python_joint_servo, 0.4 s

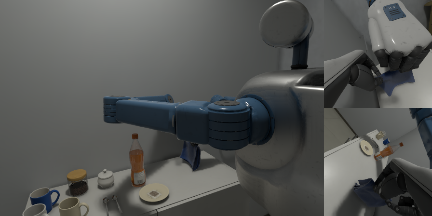R joints 72 40 -76 120 70 -58 -17, 632 4 169, 33 0 -94, 0 100 0, 0, tips 22 56 175, 23 78 177, 9 64 89, -15 61 80, -31 59 72. L joints 90 31 -97 88 117 -55 -42, 728 -1 169, -6 -1 -100, -1 100 -1, 0, tips 22 -57 175, 23 -80 177, 9 -64 89, -14 -61 80, -31 -59 72. Torso joints 449. Camera -350 626 636, 90 -39 -21, -40 -91 -5
right.servo_j([1.253, 0.705, -1.333, 2.090, 1.224, -1.005, -0.305])
right.gripper.move(0.000)
right.move_thumb(0.022, 0.056, 0.175)
right.move_index(0.023, 0.078, 0.177)
right.move_middle(0.009, 0.064, 0.089)
right.move_ring(-0.015, 0.061, 0.080)
right.move_little(-0.031, 0.059, 0.072)
left.servo_j([1.579, 0.541, -1.691, 1.531, 2.044, -0.958, -0.730])
left.gripper.move(0.000)
left.move_thumb(0.022, -0.057, 0.175)
left.move_index(0.023, -0.080, 0.177)
left.move_middle(0.009, -0.064, 0.089)
left.move_ring(-0.014, -0.061, 0.080)
left.move_little(-0.031, -0.059, 0.072)
torso.move(0.449)

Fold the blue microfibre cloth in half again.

right.servo_j([1.260, 0.673, -1.333, 2.081, 1.211, -1.015, -0.282])
right.move_thumb(0.026, 0.090, 0.160)
right.move_index(0.030, 0.045, 0.161)
right.move_ring(-0.015, 0.061, 0.079)
right.move_little(-0.031, 0.059, 0.073)
left.servo_j([1.587, 0.564, -1.692, 1.535, 2.062, -0.978, -0.746])
left.move_thumb(0.026, -0.091, 0.159)
left.move_index(0.029, -0.046, 0.161)
left.move_ring(-0.014, -0.061, 0.079)
left.move_little(-0.030, -0.059, 0.073)
torso.move(0.452)
